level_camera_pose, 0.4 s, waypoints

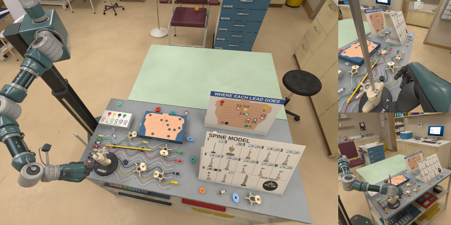R -421 789 265, 9 87 49, 98 -1 -17, 40, tips 15 9 125, 15 84 125, 6 44 73, -10 41 64, -22 40 57. Base. Camera 969, -4 82 58, 100 5 0
R395697316509587549598499483040t500500500i500500500m500500500r500500500l500500500 B500500500

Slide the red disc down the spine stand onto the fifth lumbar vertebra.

R395697315510587549598498482040t500499500i500502500m500500501r500499502l500500502
